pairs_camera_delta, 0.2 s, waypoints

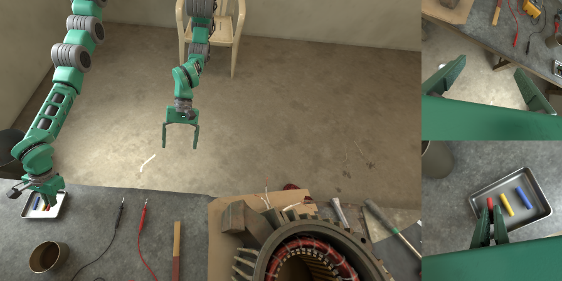R -596 242 706, -18 86 48, -97 -24 6, 9. L -117 16 707, -13 95 27, -97 -6 -25, 104. Base. Camera 788, 6 -47 -88

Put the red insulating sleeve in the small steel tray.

R: position x=-1 y=+5 z=+7 rotation rx=-0.2 ry=+0.0 rz=+0.0 grip=+15 | L: position x=+0 y=+0 z=+0 rotation rx=+0.1 ry=+0.0 rz=+0.0 | base forward=+0 left=+0 turn_left=+0.0
